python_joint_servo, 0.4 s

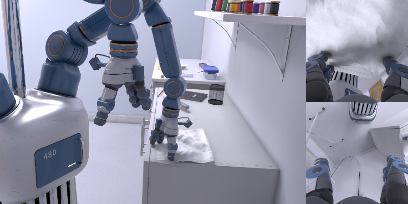R joints -16 32 1 92 -22 63 -61, 490 -80 1121, 0 0 -100, 0 100 0, 115, tips 0 -72 116, 15 70 117, -15 70 117. L joints 4 45 -20 112 -1 24 128, 402 268 871, -8 -11 -99, 81 -58 0, 108, tips 0 65 116, 16 -68 116, -15 -63 117. Torso joints 246. Camera 891 -589 1336, -51 81 -29, 84 55 5
right.servo_j([-0.287, 0.565, 0.023, 1.612, -0.388, 1.107, -1.064])
right.gripper.move(0.115)
right.move_thumb(0.000, -0.072, 0.116)
right.move_index(0.015, 0.070, 0.117)
right.move_middle(-0.015, 0.070, 0.117)
left.servo_j([0.071, 0.790, -0.348, 1.958, -0.011, 0.427, 2.226])
left.gripper.move(0.108)
left.move_thumb(0.000, 0.065, 0.116)
left.move_index(0.016, -0.068, 0.116)
left.move_middle(-0.015, -0.063, 0.117)
torso.move(0.246)

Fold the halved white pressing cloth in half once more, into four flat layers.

right.servo_j([-0.286, 0.564, 0.023, 1.613, -0.388, 1.107, -1.064])
left.servo_j([0.057, 0.761, -0.357, 1.970, -0.011, 0.445, 2.227])
left.gripper.move(0.103)
left.move_thumb(0.000, 0.064, 0.117)
left.move_index(0.015, -0.060, 0.118)
